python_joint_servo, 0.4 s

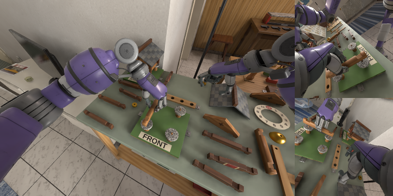R joints 67 53 -15 110 80 -88 -18, 498 -250 141, 0 0 -100, 63 77 0, 37, tips 15 11 113, 15 83 113, 6 44 74, -10 40 66. L joints 95 23 -60 95 96 -85 -50, 448 -25 96, 0 -1 -100, 42 91 -1, 11, tips 15 -32 124, 24 -58 126, 6 -58 125, -11 -43 55. Torso joints 364. Base. Head 0 48. Camera 184 0 441, 67 0 -74, 0 -100 0
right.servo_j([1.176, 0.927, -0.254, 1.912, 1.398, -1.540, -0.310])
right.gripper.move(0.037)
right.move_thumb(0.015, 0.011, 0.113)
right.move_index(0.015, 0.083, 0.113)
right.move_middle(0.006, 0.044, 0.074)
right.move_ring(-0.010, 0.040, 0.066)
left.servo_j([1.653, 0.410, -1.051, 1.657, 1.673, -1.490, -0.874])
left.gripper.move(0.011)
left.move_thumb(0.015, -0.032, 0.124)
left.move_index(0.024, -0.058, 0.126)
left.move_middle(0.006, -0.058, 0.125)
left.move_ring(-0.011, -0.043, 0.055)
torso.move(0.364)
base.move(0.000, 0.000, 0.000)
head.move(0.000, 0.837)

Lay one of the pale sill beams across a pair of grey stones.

right.move_index(0.015, 0.083, 0.114)
left.servo_j([1.644, 0.410, -1.052, 1.649, 1.669, -1.485, -0.890])
left.gripper.move(0.000)
left.move_thumb(0.017, -0.052, 0.117)
left.move_index(0.022, -0.048, 0.122)
left.move_middle(0.005, -0.049, 0.121)
